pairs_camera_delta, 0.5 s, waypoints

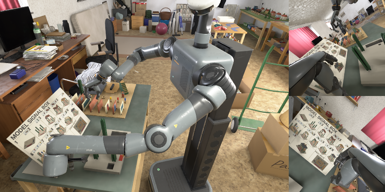R -307 6 1026, -4 83 56, -100 -8 4, 32, tips 17 23 124, 26 71 125, 6 71 125, -13 40 66. L -338 274 786, -11 65 75, 34 74 -59, 96, tips 17 13 122, 29 -106 123, 6 -107 125, -18 -107 121. Base. Camera 829, 1 -82 -57

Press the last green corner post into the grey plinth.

R: position x=-99 y=-84 z=+140 rotation rx=-0.2 ry=+1.7 rz=+0.1 grip=+1 thumb thumb_x=+0 thumb_y=-1 thumb_z=+0 index index_x=+0 index_y=+0 index_z=+0 middle middle_x=+0 middle_y=+0 middle_z=+0 ring ring_x=+0 ring_y=+1 ring_z=-1 | L: position x=+0 y=+0 z=+0 | base forward=+0 left=+0 turn_left=+0.0
